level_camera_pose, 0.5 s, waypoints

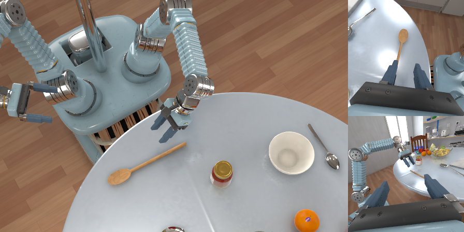R -395 1328 672, 98 18 -6, -6 -1 -100, 94. L -56 1429 617, -55 76 -35, -51 3 86, 44. Camera 1540, -1 90 43, 100 1 0
R401832418598518494494499400094 L486857404445576465449503586044

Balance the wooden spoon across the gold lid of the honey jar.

R401832418598518494495499400094 L483868392449582472452500588044
